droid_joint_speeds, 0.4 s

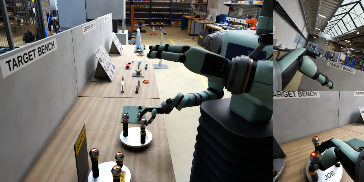R joints -20 12 -21 123 -19 -59 127, 374 -216 137, 71 37 -60, 46 -89 0, 32, tips 12 16 105, 20 60 105, 5 61 105. L joints 28 65 1 110 114 -39 53, 482 241 568, 19 -96 -23, -92 -10 -38, 81, tips 13 10 103, 18 -89 104, 3 -89 105. Torso joints 457. Base. Camera 677 619 672, -28 -88 -39, -96 29 2

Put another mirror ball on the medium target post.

[0.08, 0.00, -0.13, -0.08, -0.07, -0.07, 0.12, 0.79, 0.000, 0.000, 0.000, 0.000, 0.000, 0.000, 0.000, 0.000, 0.000, 0.00, 0.00, 0.00, 0.00, 0.00, 0.00, 0.00, 0.00, 0.000, 0.000, 0.000, 0.000, 0.000, 0.000, 0.000, 0.000, 0.000, 0.000, 0.000, 0.000, 0.000]
